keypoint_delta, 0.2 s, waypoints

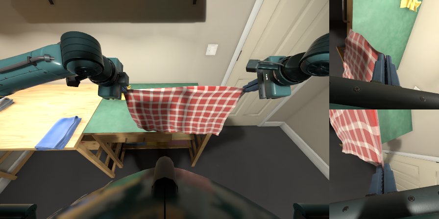R 308 238 347, 1 78 62, 0 -62 78, 2. L -154 243 348, 0 79 61, 1 -61 79, 2. Base. Head 0 45. Camera 1409, 0 71 71, 100 0 0

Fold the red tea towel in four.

R500520500500497504500503496 L500519501500505495500499501 B501500500 E504499
